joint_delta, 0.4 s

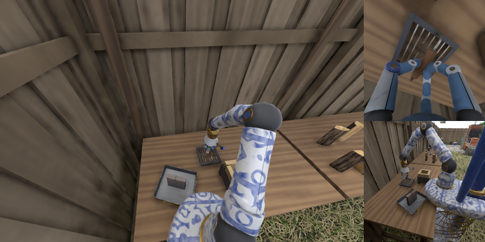R joints 26 40 25 107 -27 39 -82, 510 -55 95, 0 -1 -100, -13 99 -1, 11, tips 0 -16 145, 5 11 142, -6 11 142. Torso joints 542. Base. Camera 24 148 813, 74 -2 -67, -3 -100 0

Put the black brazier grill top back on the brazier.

R547397557484567614446501t500527484i481482482m518482483 B500500500
